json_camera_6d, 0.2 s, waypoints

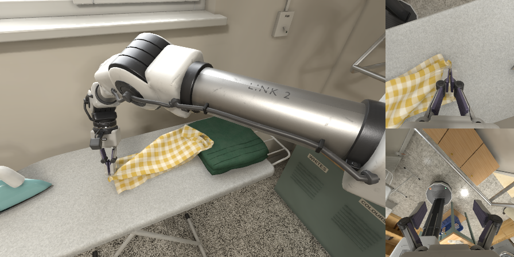R 889 -128 412, -4 76 64, 94 26 -24, 96. L -259 128 643, -1 96 28, -100 1 -8, 2. Camera 1461, 4 -76 -64
{"right": {"position": [0.889, -0.128, 0.412], "rotation": [0.351, -0.591, 0.726, 0.935, 0.257, -0.243], "gripper": 0.096}, "left": {"position": [-0.259, 0.128, 0.643], "rotation": [0.080, 0.279, -0.957, -0.997, 0.012, -0.080], "gripper": 0.002}}

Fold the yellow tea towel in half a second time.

{"right": {"position": [0.889, -0.128, 0.412], "rotation": [0.352, -0.591, 0.726, 0.935, 0.257, -0.244], "gripper": 0.096}, "left": {"position": [-0.259, 0.129, 0.639], "rotation": [0.088, 0.262, -0.961, -0.996, 0.016, -0.087], "gripper": 0.000}}
